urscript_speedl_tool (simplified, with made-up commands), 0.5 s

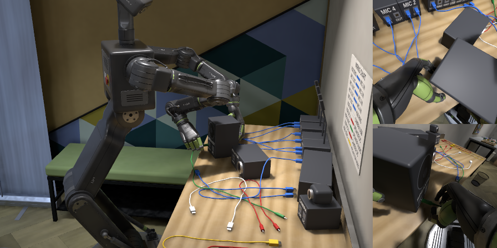R 62 771 1753, 41 91 9, 25 -2 -97, 9, tips 18 30 106, 18 64 108, 7 44 74, -10 41 66, -21 39 59. L 184 727 1815, -55 78 -31, -83 -45 34, 70, tips 16 -4 124, 24 -90 126, 7 -89 126, -10 -40 66, -21 -39 60. Base. Camera 794, 0 35 94, 100 0 0

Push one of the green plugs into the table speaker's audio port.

right: speedl(in_tool([0.003, -0.006, -0.001, 0.02, 0.00, -0.04]), a=5)
right: rq_move(250)
right: set_thumb([0.000, 0.010, 0.000])
right: set_index([0.002, -0.010, 0.000])
right: set_middle([0.000, 0.000, 0.000])
right: set_ring([0.000, 0.000, 0.000])
right: set_little([0.000, 0.000, 0.000])
left: speedl(in_tool([0.000, 0.000, 0.000, 0.00, 0.00, 0.00]), a=5)
left: rq_move(72)
left: set_thumb([0.000, 0.000, 0.000])
left: set_index([0.000, 0.003, 0.000])
left: set_middle([0.000, 0.000, 0.000])
left: set_ring([0.000, 0.000, 0.000])
left: set_little([0.000, 0.000, 0.000])
set_base([0.000, 0.000, 0.000])
